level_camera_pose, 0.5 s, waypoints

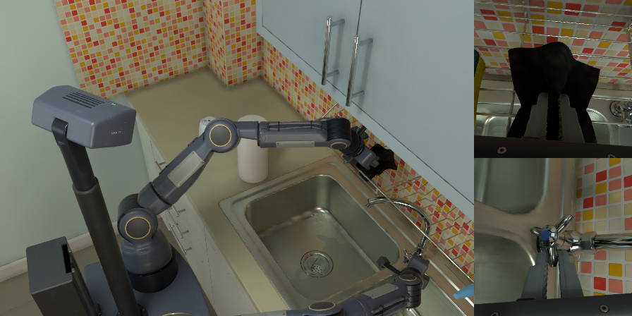R 482 1295 899, 38 54 75, 42 -82 38, 12. L 362 1062 1108, 57 76 29, 46 0 -89, 10. Base. Camera 1339, -3 68 73, 100 4 0
R620824475538554575542418538012 L591766527557576529546500411010 B500500500

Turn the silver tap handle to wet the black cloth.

R620824475539554575542418538000 L591758527561573531546500411005
